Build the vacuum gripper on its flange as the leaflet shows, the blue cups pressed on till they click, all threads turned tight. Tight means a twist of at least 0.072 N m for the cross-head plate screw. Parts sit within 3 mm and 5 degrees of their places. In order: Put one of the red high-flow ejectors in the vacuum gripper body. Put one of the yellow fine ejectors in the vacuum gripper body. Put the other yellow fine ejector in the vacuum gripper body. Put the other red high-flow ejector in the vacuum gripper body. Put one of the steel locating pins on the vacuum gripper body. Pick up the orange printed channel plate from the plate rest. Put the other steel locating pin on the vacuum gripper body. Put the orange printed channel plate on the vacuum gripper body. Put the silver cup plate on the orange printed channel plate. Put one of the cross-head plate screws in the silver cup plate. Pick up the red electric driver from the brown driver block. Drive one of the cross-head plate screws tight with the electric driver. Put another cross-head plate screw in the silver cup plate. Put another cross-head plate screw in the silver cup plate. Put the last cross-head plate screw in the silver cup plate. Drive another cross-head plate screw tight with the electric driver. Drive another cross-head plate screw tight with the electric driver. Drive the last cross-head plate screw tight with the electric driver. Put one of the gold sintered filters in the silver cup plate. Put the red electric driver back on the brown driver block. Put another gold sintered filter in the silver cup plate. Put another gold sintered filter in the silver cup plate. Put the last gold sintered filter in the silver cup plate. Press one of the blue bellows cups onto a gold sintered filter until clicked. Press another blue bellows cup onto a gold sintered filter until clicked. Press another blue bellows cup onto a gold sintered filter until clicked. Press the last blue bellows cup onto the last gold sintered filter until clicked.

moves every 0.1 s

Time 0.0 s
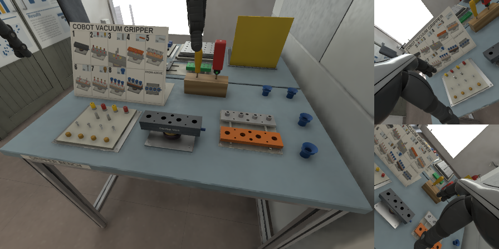C543 R504519326500600500502500600096t515488623i521606624m504606625e572493285 L417531324500600500499500400096t515512623i521394624m504394625e373524258 E501543

hold
Lm500502500
Li498500500m500519499
Li496500500m500544485
Li495500500m501554462
Lm502539457
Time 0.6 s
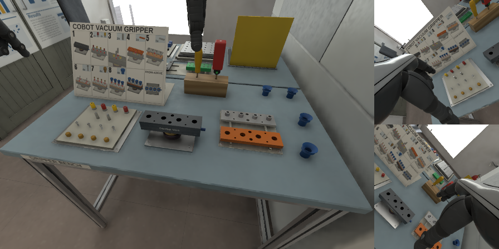C543 R504519326500600500502500600096t515488623i521606624m504606625e572493285 L417531324500600500499500400076t515512623i517395624m505448598e373524258 E501543

Li498500500m502516470
Lm501504488
Lm500501494
Lm500500496
Lm500500497
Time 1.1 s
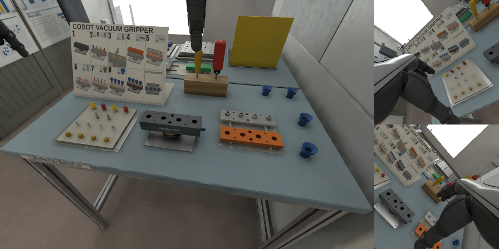C543 R504519326500600500502500600096t515488623i521606624m504606625e572493285 L417531324500600500499500400072t515512623i515394624m506456575e373524258 E501543

Ri501500500
Ri502500500m501500500
Rm502500500
Rm502500500
hold
Ri501500500
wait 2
B504501500
B514505501
